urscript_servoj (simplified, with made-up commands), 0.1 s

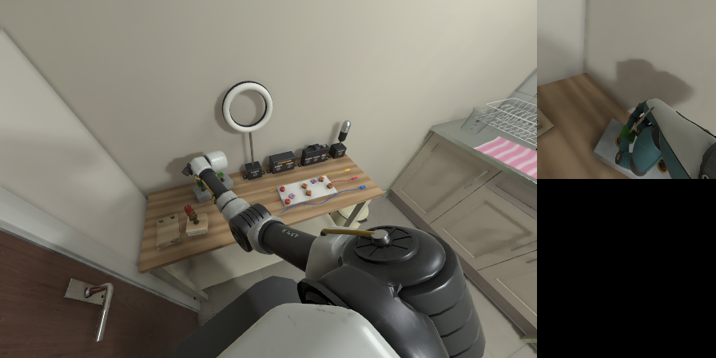R joints 44 -7 51 9 -57 2, 672 -109 68, -1 25 -97, 100 6 1, 12, tips 17 28 106, 18 65 108, 6 45 63, -10 43 55, -22 42 51. Torso joints 455. Base. Head -36 47. Camera 55 -49 697, 55 -40 -74, -59 -81 0
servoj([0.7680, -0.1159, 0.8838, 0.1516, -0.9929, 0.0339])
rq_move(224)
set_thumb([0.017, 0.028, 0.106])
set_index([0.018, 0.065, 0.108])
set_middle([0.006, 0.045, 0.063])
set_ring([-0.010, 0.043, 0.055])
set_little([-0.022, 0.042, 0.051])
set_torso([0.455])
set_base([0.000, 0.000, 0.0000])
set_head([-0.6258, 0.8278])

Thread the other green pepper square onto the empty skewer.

servoj([0.7679, -0.1145, 0.8714, 0.1541, -0.9879, 0.0318])
rq_move(255)
set_thumb([0.017, 0.034, 0.104])
set_index([0.019, 0.058, 0.105])
set_ring([-0.010, 0.043, 0.056])
set_base([0.000, 0.000, -0.0004])
